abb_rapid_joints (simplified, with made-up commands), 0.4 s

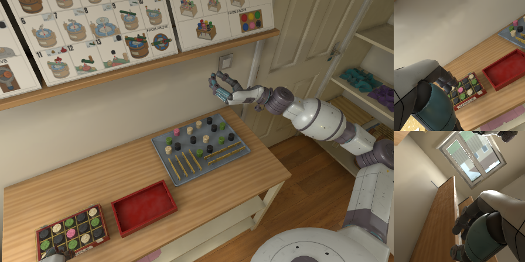R joints 131 67 -76 110 11 13 -7, 788 -187 518, 89 32 34, -36 93 6, 20, tips 21 38 153, 34 78 154, 9 78 154. L joints 98 115 -28 132 108 -76 30, 425 450 331, 0 -1 -100, -100 -1 0, 119, tips 21 14 152, 30 -130 154, 6 -130 154. Torso joints 323. Base. Camera 199 222 1024, 58 -32 -75, -47 -88 1
T_ROB_R: MoveAbsJ [131.1,67.1,-75.9,110.2,11.3,13.1,-6.5], v10, fine, tool0;
T_ROB_R: g_MoveTo 20.0;
T_ROB_R: Set_thumb [21.5,37.8,153.4];
T_ROB_R: Set_index [33.8,78.0,154.4];
T_ROB_R: Set_middle [8.6,78.2,154.3];
T_ROB_L: MoveAbsJ [98.2,114.7,-27.5,132.5,107.9,-76.4,29.7], v10, fine, tool0;
T_ROB_L: g_MoveTo 119.0;
T_ROB_L: Set_thumb [21.5,13.7,151.9];
T_ROB_L: Set_index [29.9,-129.6,153.6];
T_ROB_L: Set_middle [5.8,-130.1,154.5];
Set_torso [322.7];
Set_base [0.0,0.0,0.0];

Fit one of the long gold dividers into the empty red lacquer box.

T_ROB_R: MoveAbsJ [130.5,67.3,-79.4,111.0,30.6,-10.7,15.0], v300, fine, tool0;
T_ROB_R: g_MoveTo 20.1;
T_ROB_R: Set_thumb [21.8,38.2,153.5];
T_ROB_R: Set_middle [8.6,77.6,154.2];
Set_base [0.1,0.1,0.0];
